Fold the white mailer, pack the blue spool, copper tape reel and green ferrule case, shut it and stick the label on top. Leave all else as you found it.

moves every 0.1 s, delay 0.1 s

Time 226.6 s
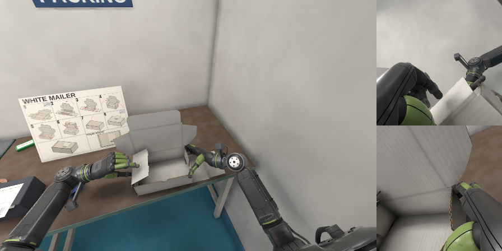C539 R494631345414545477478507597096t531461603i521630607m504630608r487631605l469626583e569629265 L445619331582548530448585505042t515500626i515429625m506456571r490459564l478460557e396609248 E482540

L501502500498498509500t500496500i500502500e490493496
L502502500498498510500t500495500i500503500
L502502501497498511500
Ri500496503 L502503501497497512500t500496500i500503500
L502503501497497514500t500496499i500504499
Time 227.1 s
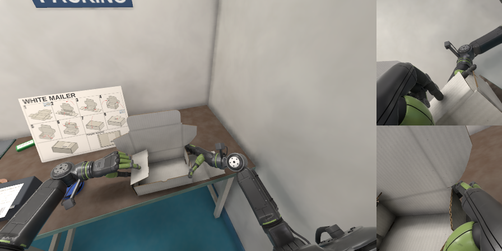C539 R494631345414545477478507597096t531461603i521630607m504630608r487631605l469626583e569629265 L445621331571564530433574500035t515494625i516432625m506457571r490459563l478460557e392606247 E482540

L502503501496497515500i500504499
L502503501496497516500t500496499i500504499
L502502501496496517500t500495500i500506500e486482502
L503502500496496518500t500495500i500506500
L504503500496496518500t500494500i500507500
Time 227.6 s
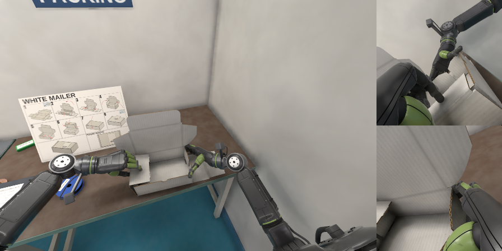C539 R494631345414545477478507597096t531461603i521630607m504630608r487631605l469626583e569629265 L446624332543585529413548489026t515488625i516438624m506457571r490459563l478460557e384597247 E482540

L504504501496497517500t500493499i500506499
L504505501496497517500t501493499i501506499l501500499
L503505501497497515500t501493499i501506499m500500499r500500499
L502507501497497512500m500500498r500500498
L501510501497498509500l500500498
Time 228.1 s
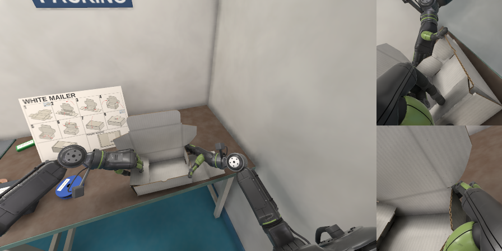C539 R494631345414545477478507597096t531461604i521630607m504630608r487631605l469626583e569629265 L446625332518595525404523482021t515484624i516441625m506457570r490459562l479460556e382591252 E482540

Ri500496502 L500510501498499506500i501506498m500500498r500499498
L499508500499499504500t500498500m500499498r500499498l500499498
Rt485502501 L498506500t500501501i500502500
L498504500499500501500t500503501
Li499499501m500500501r500500501l500501501
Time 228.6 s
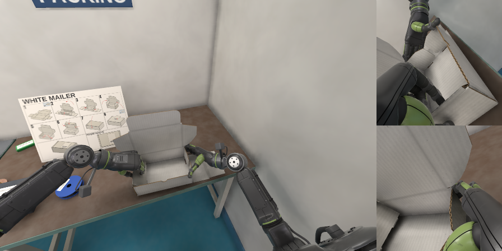C539 R494631345414545477478507597096t531461603i521629607m504630608r487631605l469626583e569629265 L447628333509597524403514480017t515481624i517444624m506456567r490458560l479459554e383589254 E482540

Lt500496500i499483500m500500504r500501503l500501503
Ri499497502 Li499481500
Li499482499m500500503
Rt485502502i499498502 Li499490499m500500502r500500502l500500502
R500499500500500500500i500498502 Lm500501503
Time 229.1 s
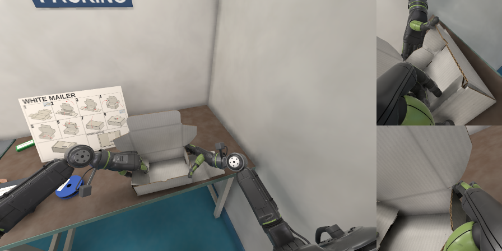C539 R494631345414545477478507597096t530461604i521629607m504630608r487631605l469626583e569629265 L446629333508597523403513480025t515479624i515423625m506456571r490459563l478460557e383589254 E482540

Lt500498500i500499500r500500502l500500502
Lt500497500i500502501r500500502
R500503497t490501501i501498502 Li500504501m500500501
Li500506501l501501501
Lt499497500i500506501
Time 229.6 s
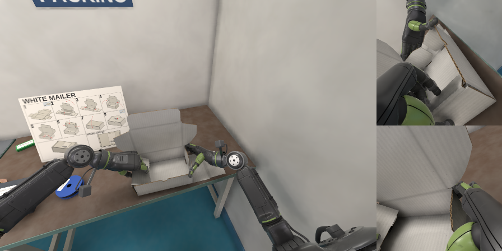C539 R494630346414545476478510597096t524462605i520630607m504630608r487631605l469626583e569629266 L447629332509597523403513480024t515478625i514422625m506457574r490459565l478460559e384589254 E482540

Li500507500
Li500507500
Ri502498502 Lt500497499i501507499
R501505495504499500500 Lt500496499
R502509492506498500500i502497502 L501499499501500500500i501506499
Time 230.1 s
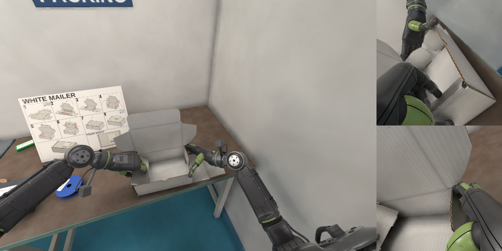C539 R494630346414545476478509597096t525462605i521630607m504630608r487631605l469626583e569629266 L447629332509597523403513480022t515479625i515427626m506457574r490459566l479461560e383589254 E482540

R502509492506498500500t488502501 Li501506499
hold
R500508496i499496502
hold
Lt500496499
Ri499496503 L500500500t501483496i502516496m500500498r500500499l500499498
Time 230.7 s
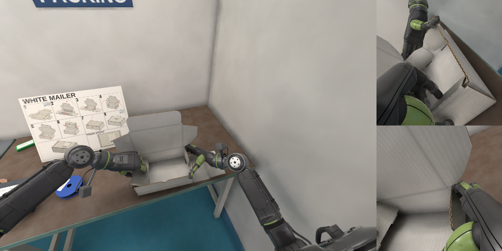C539 R494631345414546477477507597096t529462604i522630606m504631608r487631605l469626583e570629265 L447629332509597523403514480021t515478624i515429625m506457574r490459566l479461560e383589254 E482540

L499501499t503470490i504529490m500500497r500500497l500500497
L498502499t504463486i505534486m500500497
Ri498496503 Lt504467486i504523489m500500497r500500497l501500497
L499500499t504465485i504524489m500500497r499500497
L498500499l501499498
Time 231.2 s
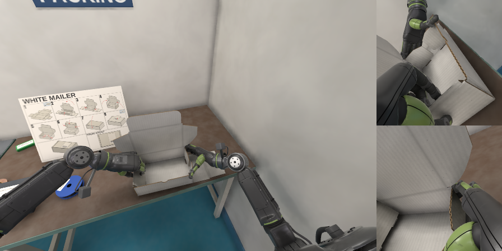C539 R494631345414546477477507597096t529462604i522630606m504631608r487631605l469626583e570629265 L446630332508597523403513480008t515471623i516441622m506455572r491460563l479461557e383590254 E482540

Ri499496503 L497500499m500500497r500500497l500500498
L497500499m500500497l500500498
L496500499
Rt484502502 L495500499i505525488m500500497r500499497l500499498
L495501499
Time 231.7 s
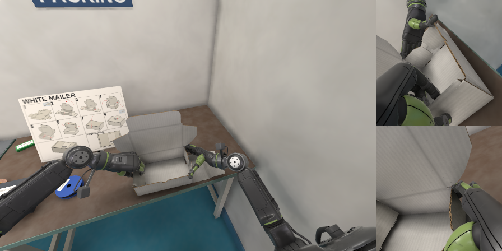C539 R494631345414546477477507597096t529462604i521630607m504631608r487631605l469626583e570629265 L445629332508597523403513480008t515469623i516440623m506453570r490460559l479460553e383589253 E482540

Ri499496503 L495501499
L494501499t504469486i505526487m500500498r499499499l500499499
hold
hold
hold
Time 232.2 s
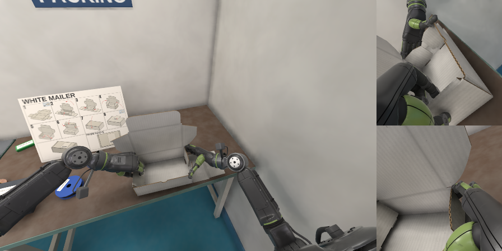C539 R494631345414546477478507597096t529462605i521630607m504631608r487631605l469626583e570629265 L444630332508597523403513480008t515467623i516439624m506450568r490458556l478459551e382589253 E482540

hold
L497500499500500496500
R499508497 L498501499501501493500t505472487i505528486m500502499r500499499
L499502499
R499507498t483502502 L499504499501500498500
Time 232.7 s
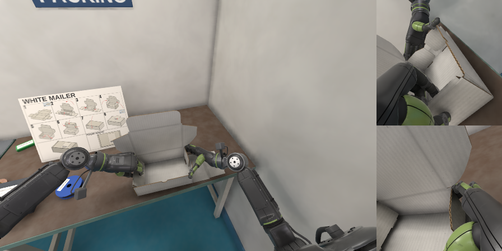C539 R494631345414546477478507597096t529462604i520630607m504631608r487631605l469626583e570629265 L445630332514596524404519481007t515467623i516439624m506451566r490458556l478459551e383591252 E482540

L499507499
Ri501496502 L499510499500500499500
L499514499
L499517499t504471487m500502500
L499521499498500501500
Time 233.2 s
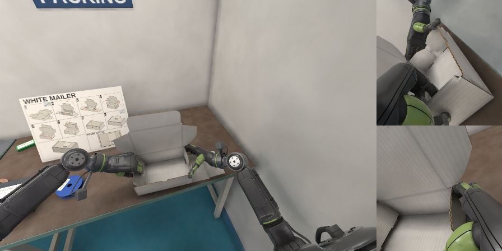C539 R494631346414546477477507597096t529462605i520629607m504631608r487631605l469626583e569629266 L445630333515595526404520482007t515468623i516439624m506451565r490457556l478459551e383592252 E482540

R499508498 L499524499
Ri502497503 L499524499498500502500
hold
L499524498498500501500m500503500
hold
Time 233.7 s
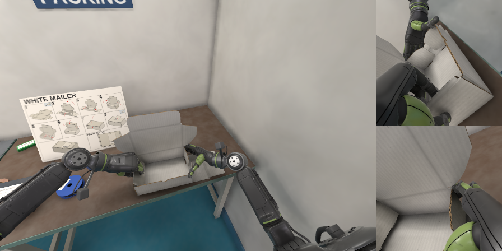C539 R494631346414546477478507597096t529462605i521630607m504631608r487631605l469626583e569629267 L445630333512596526403517481007t515468622i516440623m506451564r490457556l478459551e383591253 E482540

hold
L499524498
L499525498498500500500
hold
L499525498497500501500
L500525498
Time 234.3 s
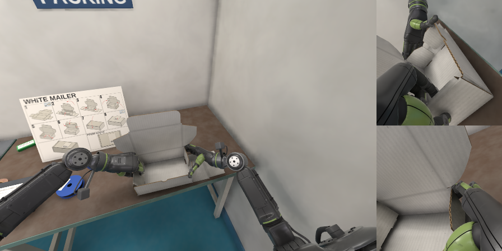C539 R494631346414546477478507597096t529462605i521630607m504631608r487631605l469626583e569629267 L445631333510596526403516480007t515468622i516441623m506452564r490457556l478459551e383591254 E482540

L500526498498501500500
Rt482502501
hold
Li505525488m501502500
Rt483502502
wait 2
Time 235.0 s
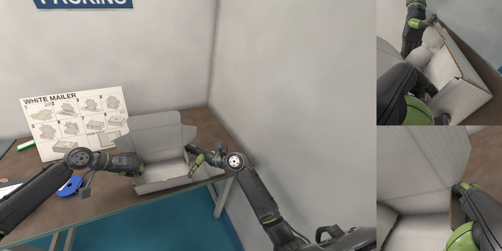C539 R494631346414546477478508597096t529462605i521630607m504631608r487631605l469626583e569629267 L445631333509596525403514480007t515469622i516442623m506452563r490457556l478459551e383591254 E482540

hold
L499525497498500500500
Rt482502501
Ri502496502 L500525498498501500500
hold
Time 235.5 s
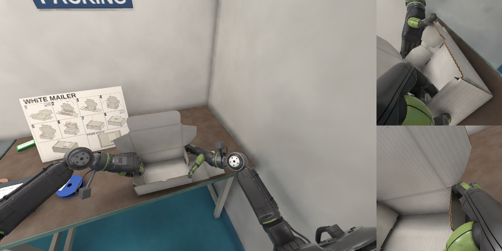C539 R494631346414546477478508597096t529462605i521630607m504631608r487631605l469626583e569629267 L445631333508597525403513480007t515469622i516442623m506452563r490457556l478459551e383591254 E482540

hold
hold
Ri501497502
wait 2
L500525497t503476491i503518492m500502500l500499500
Lt502481494i502513495
Lt502484496i502510497
L501524497t502487497i502507498
Ri501498503 L501524497498500498500t502488497i501505498
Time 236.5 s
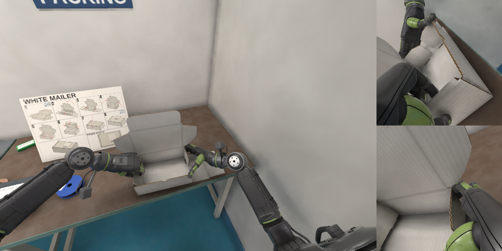C539 R494631346414546477478508597096t529462605i521629607m504631608r487631605l469626583e569629267 L445631333507597525403513480008t515471623i516442623m506453561r490457556l478458551e383591255 E482540

Rt482503502 Lt501488497i500503499
L500523496498501498500t502488498i500502500
Lt501489498i500501500
hold
Ri501496502
Lt501489498i500501500
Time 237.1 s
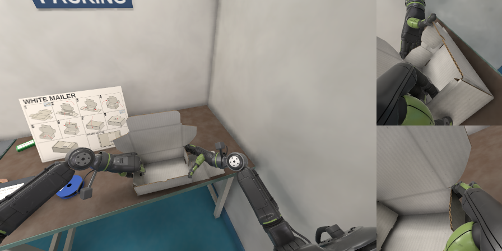C539 R494631346414546477478508597096t529462605i521631607m504631608r487631605l469626583e569629266 L446631333508596525403514480011t515474624i516442623m506454560r490457556l478458551e383591254 E482540

Ri501496502
hold
L499522496i500501500
Lt502485496i501504498m500501504r500500501l501501500
L499522496t503473491i503515493l501501501
L500523496t504464485i504524488
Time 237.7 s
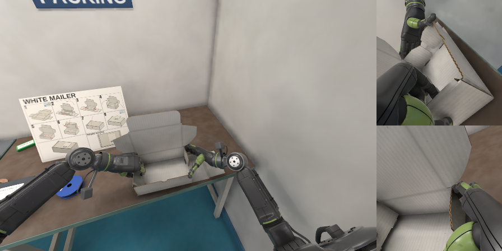C539 R494631346414546477478508597096t529462605i521630607m504631608r487631605l469626583e569629266 L446631333508597525403513480011t514474624i516442623m506454559r490457556l478458551e384591254 E482540

Rt481503502 L500523497
L500523497t505464485l500500499
L501523497m501501503r500499499
L501524497
hold
